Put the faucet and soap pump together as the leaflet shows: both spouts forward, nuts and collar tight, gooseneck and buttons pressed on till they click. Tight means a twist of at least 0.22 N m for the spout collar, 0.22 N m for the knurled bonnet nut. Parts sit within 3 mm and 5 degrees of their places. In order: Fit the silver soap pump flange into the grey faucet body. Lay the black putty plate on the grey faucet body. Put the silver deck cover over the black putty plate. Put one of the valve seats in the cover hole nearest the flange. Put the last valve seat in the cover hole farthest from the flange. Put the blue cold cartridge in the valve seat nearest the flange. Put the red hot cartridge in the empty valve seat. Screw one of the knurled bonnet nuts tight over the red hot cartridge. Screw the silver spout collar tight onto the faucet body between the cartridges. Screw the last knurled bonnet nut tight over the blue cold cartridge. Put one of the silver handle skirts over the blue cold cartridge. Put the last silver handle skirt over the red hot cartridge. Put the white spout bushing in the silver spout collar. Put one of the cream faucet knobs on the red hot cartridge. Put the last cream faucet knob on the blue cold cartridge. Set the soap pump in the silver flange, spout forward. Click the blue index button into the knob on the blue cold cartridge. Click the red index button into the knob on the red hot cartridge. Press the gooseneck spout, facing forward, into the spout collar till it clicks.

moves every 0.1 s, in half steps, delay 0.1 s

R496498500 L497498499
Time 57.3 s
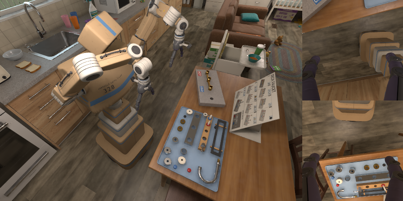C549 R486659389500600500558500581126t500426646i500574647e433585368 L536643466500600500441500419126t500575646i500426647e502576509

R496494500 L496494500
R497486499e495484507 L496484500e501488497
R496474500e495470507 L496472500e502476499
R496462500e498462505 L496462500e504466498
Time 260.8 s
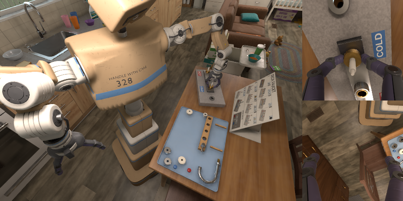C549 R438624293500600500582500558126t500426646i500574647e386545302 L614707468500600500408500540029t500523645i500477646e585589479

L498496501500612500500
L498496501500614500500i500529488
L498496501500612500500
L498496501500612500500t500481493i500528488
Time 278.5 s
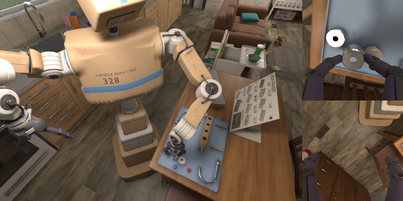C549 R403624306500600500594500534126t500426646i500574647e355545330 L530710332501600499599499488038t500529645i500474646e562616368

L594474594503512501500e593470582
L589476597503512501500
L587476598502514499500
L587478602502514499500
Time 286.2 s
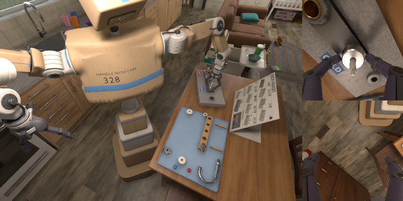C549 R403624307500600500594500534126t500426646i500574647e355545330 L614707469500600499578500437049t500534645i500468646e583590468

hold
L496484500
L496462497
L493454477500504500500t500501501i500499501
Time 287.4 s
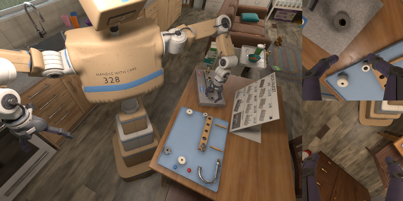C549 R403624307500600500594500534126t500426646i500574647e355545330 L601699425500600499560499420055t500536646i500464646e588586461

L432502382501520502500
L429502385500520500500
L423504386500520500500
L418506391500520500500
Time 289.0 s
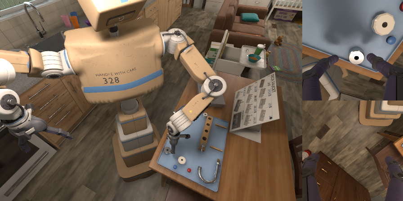C549 R403624306500600500594500534126t500426646i500574647e355545330 L523709341500600501501501400055t500536646i500464646e563612367

L483506493498504501500
hold
hold
hold
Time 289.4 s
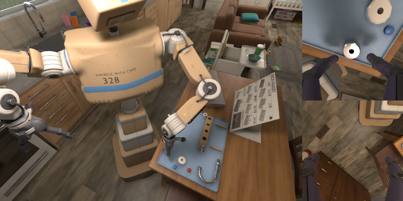C549 R403624306500600500594500534126t500426646i500574647e355545330 L519711339500600500498500400055t500536646i500464646e557614364

hold
hold
L504498505
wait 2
L502498504
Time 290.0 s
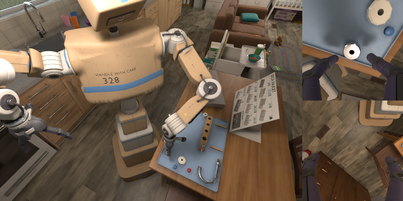C549 R403624306500600500594500534126t500426646i500574647e355545330 L520711339500600500499500400055t500536646i500464646e558614364

hold
L502500504
L498514505
L496528506
L497530504
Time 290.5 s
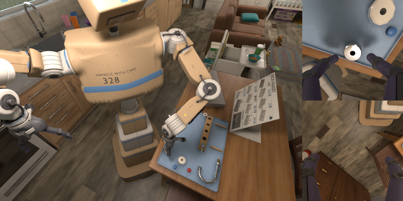C549 R403624306500600500594500534126t500426646i500574647e355545330 L519713339500600500498500400055t500536646i500464646e558615364

L502526504
L502522504
L501518502
L501510502
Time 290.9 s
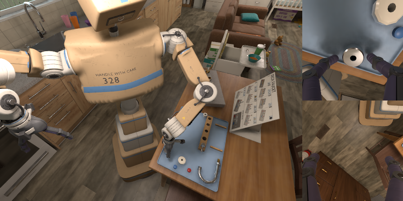C549 R403624306500600500594500534126t500426646i500574647e355545330 L519719340500600500498500400055t500536646i500464646e556619365

hold
hold
L501498502t500494499i500506500
Lt500498499i500503500
Lt500492498i500512498
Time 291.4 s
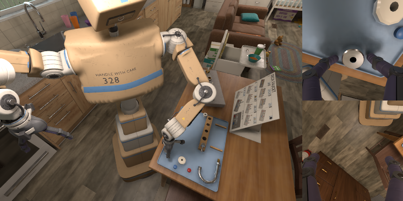C549 R403624306500600500594500534126t500426646i500574647e355545330 L519720340500600500499500400054t500535646i500465646e555620365

Lt500496500i500505500
Li500504501
Lt500498500i500504500
Lt500491498i500516496
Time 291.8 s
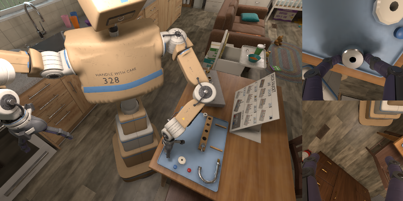C549 R403624306500600500594500534126t500426646i500574647e355545330 L519720339500600500499500400043t500530646i500471647e555620365

Lt500484495i500526491
Lt500482495i500526491
Lt500480494i500527490
hold
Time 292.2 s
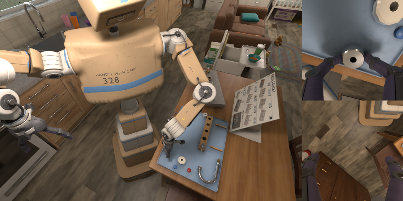C549 R403624306500600500594500534126t500426646i500574647e355545330 L519720339500600500499500400039t500529645i500474646e555620365

hold
L501472502e507480492
L501452502
L502464504
hold
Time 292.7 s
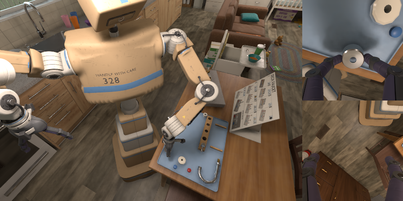C549 R403624306500600500594500534126t500426646i500574647e355545330 L519715339500600500498500400038t500529645i500474646e557616364

hold
hold
hold
B493503500
B482507501
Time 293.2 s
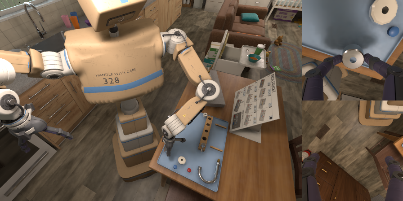C549 R403624306500600500594500534126t500426646i500574647e355545330 L519714339500600500499500400038t500529645i500474646e557615364

B470511501
B459516501
B450519501
B447520502
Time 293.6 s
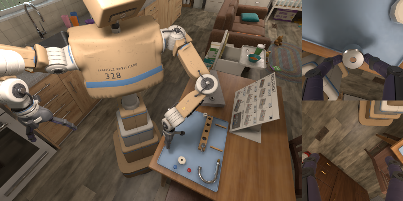C549 R403624319500600500594500534126t500426646i500574647e355545344 L520714353500600500499500400038t500529645i500474646e558615378

B444522502
B443522502
B449519501
B456517501
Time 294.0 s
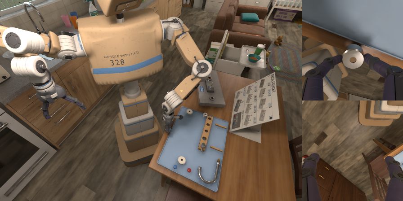C549 R404624345500600500594500535126t500426646i500574647e356545369 L521714379500600500499500400038t500529645i500474646e558615404

B466514501
B478509501
hold
hold
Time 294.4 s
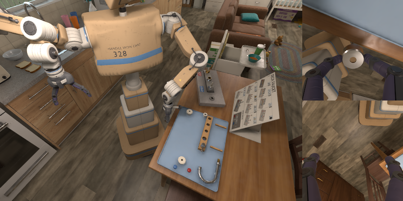C549 R405624362500600500594500535126t500426646i500574647e357545384 L521714396500600500500500400038t500529645i500474646e558615420

L499498498
hold
hold
hold
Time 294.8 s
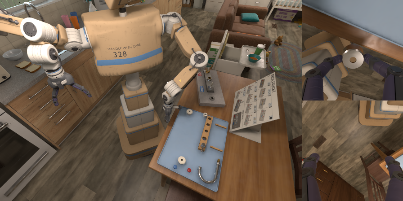C549 R405625361500600500594500535126t500426646i500574647e357545385 L521714395500600500500500400038t500529645i500474646e559615421

hold
hold
hold
hold
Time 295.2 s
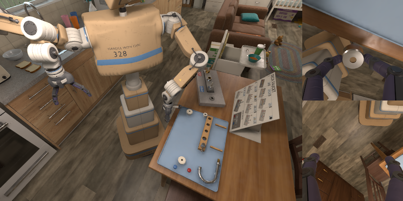C549 R405624361500600500594500535126t500426646i500574647e357545385 L521714396500600500500500400038t500529645i500474646e559615421

L527490518500498500500
L556484533500494500500
L584478550500492500500
L605474565500490500500
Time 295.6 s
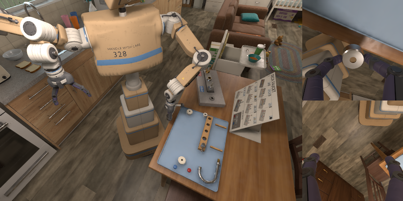C549 R405624361500600500594500535126t500426646i500574647e357545385 L527712399500600500502500400038t500529645i500474646e565614424

L610472576500490500500
L607474579500490500500
L603474584501488502500
L599474585501488502500
